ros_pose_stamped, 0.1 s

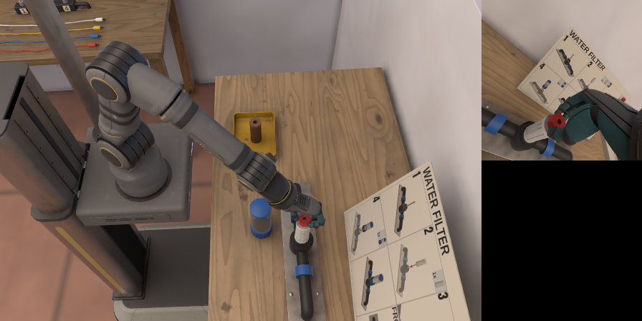R 464 -168 177, -1 0 -100, 96 -27 -1, 20, tips 13 22 105, 19 55 106, 3 55 105. Base. Camera 364 -583 1053, -4 55 -83, 100 -2 -6
pose: {position: {x: 0.4637, y: -0.1680, z: 0.1771}, orientation: {x: -0.796, y: -0.605, z: 0.003, w: 0.004}}
gripper: {position: 0.0200}
thumb: {thumb_x: 0.0131, thumb_y: 0.0223, thumb_z: 0.1047}
index: {index_x: 0.0188, index_y: 0.0551, index_z: 0.1060}
middle: {middle_x: 0.0030, middle_y: 0.0546, middle_z: 0.1049}
base: {forward: 0.0000, left: 0.0000, turn_left: 0.000}

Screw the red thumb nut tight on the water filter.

pose: {position: {x: 0.4636, y: -0.1677, z: 0.1770}, orientation: {x: -0.874, y: -0.485, z: 0.001, w: 0.003}}
gripper: {position: 0.0056}
thumb: {thumb_x: 0.0167, thumb_y: 0.0446, thumb_z: 0.0974}
index: {index_x: 0.0165, index_y: 0.0379, index_z: 0.0999}
middle: {middle_x: 0.0034, middle_y: 0.0484, middle_z: 0.1026}
base: {forward: -0.0001, left: 0.0000, turn_left: 0.000}
